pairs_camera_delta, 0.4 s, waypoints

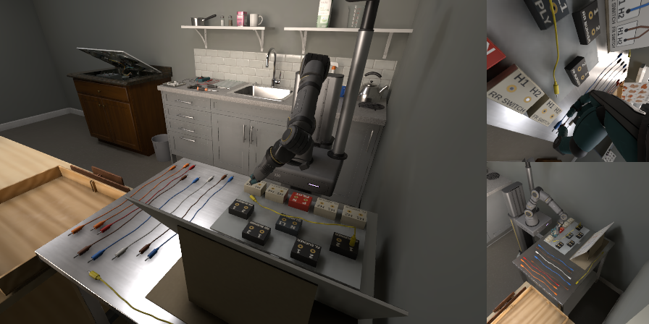R 53 40 811, -9 9 99, -74 66 -13, 11, tips 14 23 90, 15 56 92, 5 36 63. Base. Camera 621, 1 -87 -49

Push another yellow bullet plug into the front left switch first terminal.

position x=-20 y=+13 z=-9 rotation rx=-19.0 ry=+0.3 rz=+24.7 grip=-1 thumb thumb_x=+0 thumb_y=+0 thumb_z=+0 index index_x=+0 index_y=+0 index_z=+0 middle middle_x=+0 middle_y=+0 middle_z=+0 | base forward=+0 left=+0 turn_left=+0.0
